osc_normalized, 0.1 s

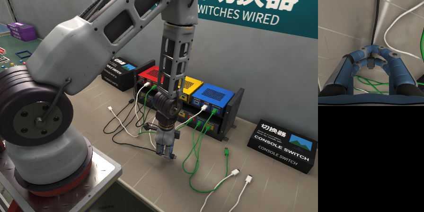R 525 -103 843, 0 0 -100, 95 31 0, 0, tips 18 -3 147, 18 6 146, -18 14 145, -18 -15 145. Base. Camera 66 -386 1481, 66 46 -59, 58 -81 2

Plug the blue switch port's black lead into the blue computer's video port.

[0.033, -0.001, 0.117, 0.001, 0.001, 0.098, 1.00, 0.000, 0.000, 0.000, 0.000, 0.000, 0.000, 0.000, 0.000, 0.000, 0.000, 0.000, 0.000, 0.000, 0.000, 0.000]
